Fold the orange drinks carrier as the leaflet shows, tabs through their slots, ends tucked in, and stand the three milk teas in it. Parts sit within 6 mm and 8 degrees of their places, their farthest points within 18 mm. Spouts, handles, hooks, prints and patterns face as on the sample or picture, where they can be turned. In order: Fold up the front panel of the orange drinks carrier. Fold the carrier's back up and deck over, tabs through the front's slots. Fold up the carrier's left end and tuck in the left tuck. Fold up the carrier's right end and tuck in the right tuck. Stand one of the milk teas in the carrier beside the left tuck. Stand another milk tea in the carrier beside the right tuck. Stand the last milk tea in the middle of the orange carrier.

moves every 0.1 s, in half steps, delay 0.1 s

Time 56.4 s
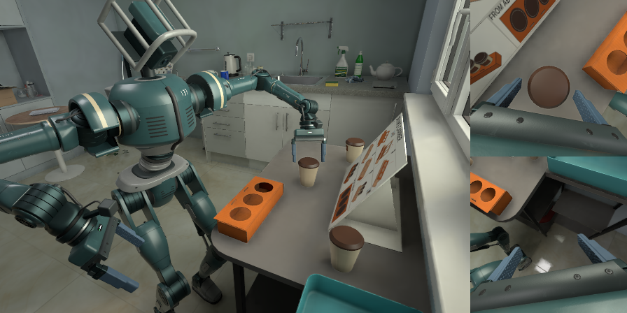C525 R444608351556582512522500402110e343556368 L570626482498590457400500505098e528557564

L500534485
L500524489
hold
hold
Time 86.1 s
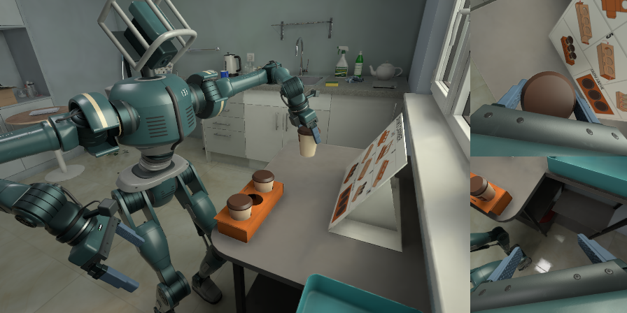C525 R444608351556582512522500402110e343555368 L565596477540590515535500406082e542542542

L413502439
L413504439499498503500
L416504440
L416502440500498500500e510468405
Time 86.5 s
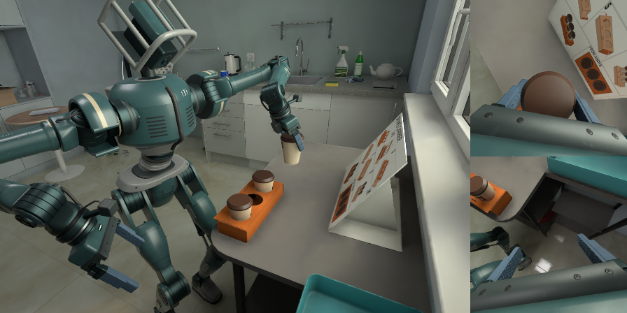C525 R444608351556582512522500402110e343555368 L547596464540591515537500407082e546537525

L413502439
L413502439500498500500
L416504440
L422508444
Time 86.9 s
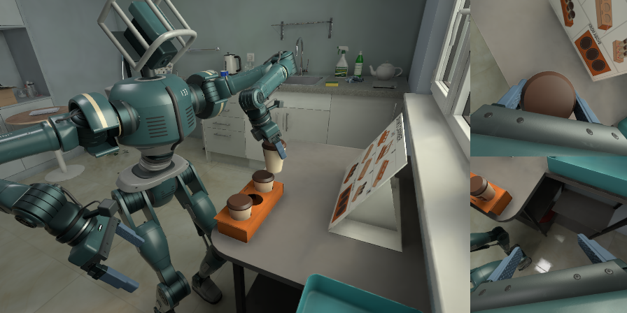C525 R444608351556582512522500402110e343556368 L529597452540590516538500407082e545532502

L431514449500498500500
L444536461e484510420
L460556471498498501500e486518436
L479560487
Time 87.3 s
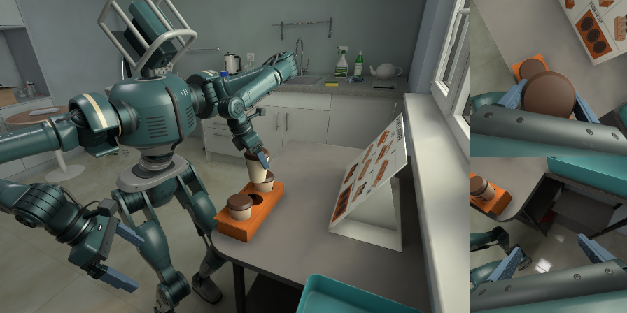C525 R444608351556582512522500402110e343556368 L515605441539590517539500408082e542533485

L494550496
L500530500
L500512500
hold
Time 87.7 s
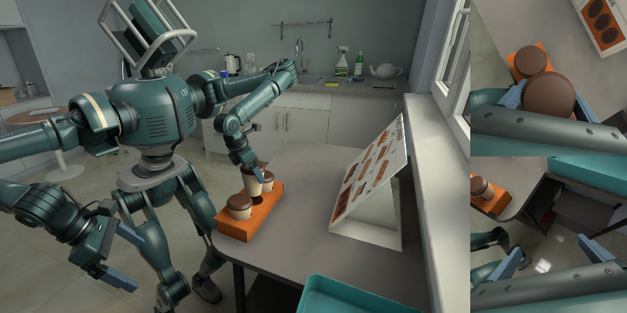C525 R444608351556582512522500402110e343556368 L514612441539591516539499408082e542537482

hold
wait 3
L497508499
L497520497
L495532498
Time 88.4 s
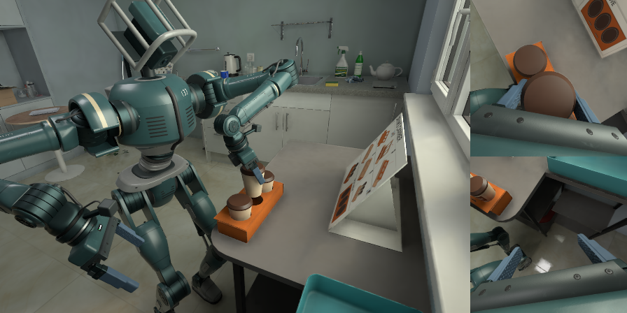C525 R444608351556582512522500402110e343556368 L514613441539591516539500408082e542538481

L496538500
L496542500
L500544500
L500544500
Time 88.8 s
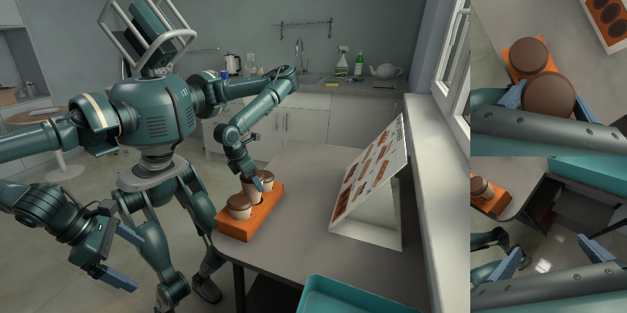C525 R444608351556582512522500402110e343556368 L513622440539591516539500408082e542544478

L500540500
L498530501
L498522501
L498514501
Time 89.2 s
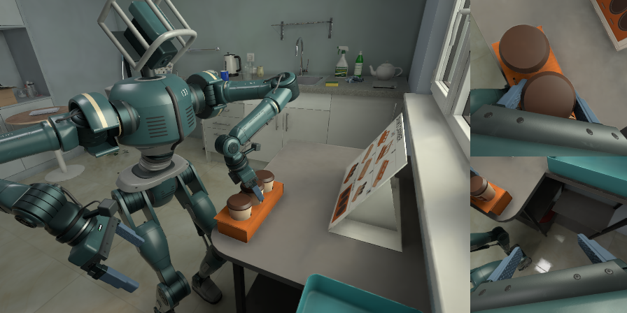C525 R444608351556582512522500402110e343556368 L513629440539591516539500408082e542548477

L500510500
hold
hold
hold
